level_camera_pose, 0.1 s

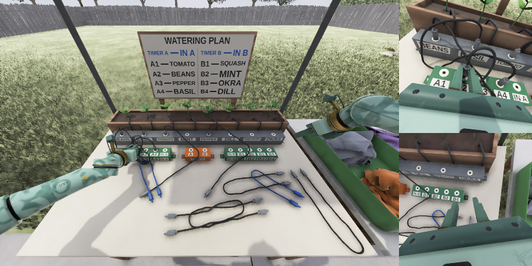R 425 377 402, -16 86 48, 94 -1 34, 34. L -329 502 438, -2 48 88, 100 2 2, 14. Base. Head 0 43. Camera 574, 0 68 73, 100 0 0
R606594350484586548594499534034 L418626360498548588600502502014 B500500500 E500500

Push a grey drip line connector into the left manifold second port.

R606594351484586548594499534034 L418627359498551586600502502000
